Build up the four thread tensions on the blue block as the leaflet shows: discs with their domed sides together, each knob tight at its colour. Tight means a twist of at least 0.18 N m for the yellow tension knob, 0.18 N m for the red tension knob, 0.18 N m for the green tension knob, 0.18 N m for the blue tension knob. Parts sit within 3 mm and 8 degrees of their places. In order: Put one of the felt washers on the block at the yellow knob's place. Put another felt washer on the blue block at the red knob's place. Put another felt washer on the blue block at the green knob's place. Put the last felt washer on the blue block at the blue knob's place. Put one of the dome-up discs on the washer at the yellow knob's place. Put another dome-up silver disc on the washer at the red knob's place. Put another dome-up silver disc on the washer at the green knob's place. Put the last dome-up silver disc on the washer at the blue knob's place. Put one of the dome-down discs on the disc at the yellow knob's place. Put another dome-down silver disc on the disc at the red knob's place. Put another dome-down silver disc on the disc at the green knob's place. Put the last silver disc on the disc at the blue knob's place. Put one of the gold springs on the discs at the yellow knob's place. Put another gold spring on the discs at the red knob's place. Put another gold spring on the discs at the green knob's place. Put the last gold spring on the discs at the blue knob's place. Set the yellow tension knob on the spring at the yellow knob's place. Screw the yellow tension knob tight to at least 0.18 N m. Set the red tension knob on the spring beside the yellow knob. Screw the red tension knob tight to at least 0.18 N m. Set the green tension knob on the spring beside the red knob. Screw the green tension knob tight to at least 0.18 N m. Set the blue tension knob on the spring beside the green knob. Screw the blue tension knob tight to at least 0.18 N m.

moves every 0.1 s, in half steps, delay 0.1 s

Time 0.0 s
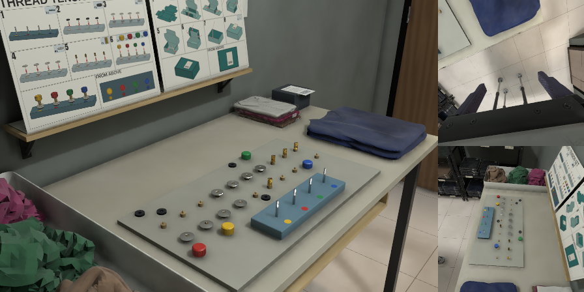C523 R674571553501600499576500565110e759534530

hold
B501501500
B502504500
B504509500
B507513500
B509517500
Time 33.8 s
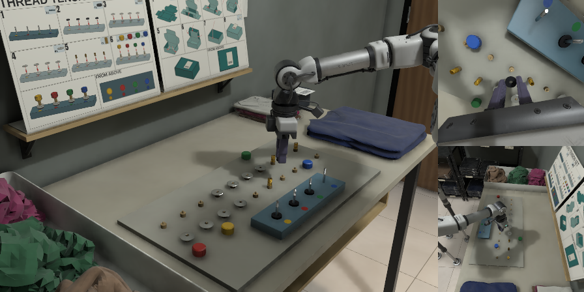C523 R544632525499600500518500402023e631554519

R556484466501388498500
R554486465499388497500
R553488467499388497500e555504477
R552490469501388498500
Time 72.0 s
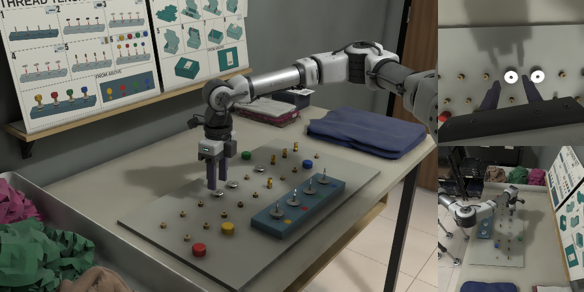C523 R500639502500600500547500588046e588564521

hold
R500514500
R500528500
R500530500
R500522500500500500481
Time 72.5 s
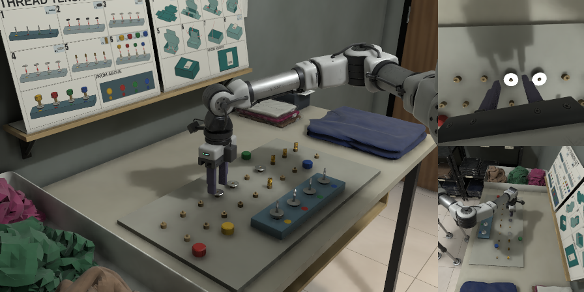C523 R500643502500600500547500588046e588566521

R500514500
R500506500
hold
hold
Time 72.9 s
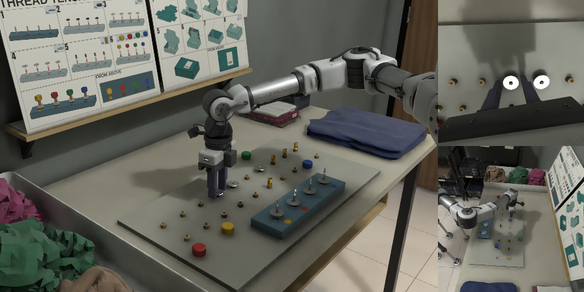C523 R500645502500600500547500588033e587567521

hold
hold
R500500500500500500495
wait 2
R500484500
R505468498500498500500
R526454489500496500500
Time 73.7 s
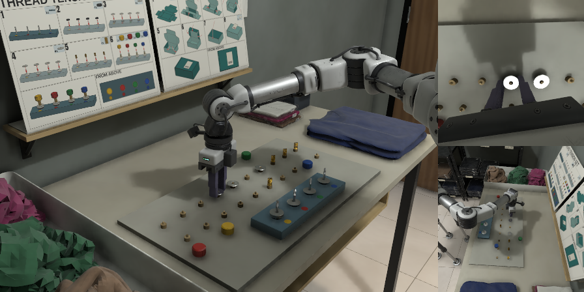C523 R500643502500600500547500588030e588565521

R550448479500494500500
R572454470500494500500
R585464463501494498500
R591472460501492498500
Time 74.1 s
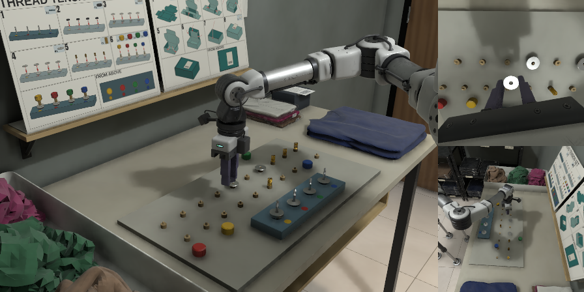C523 R513633497499600500543500590030e601558523

R594480459498492499500e577490500
R594486459498494499500
R593490461498494499500
R582494464499494497500
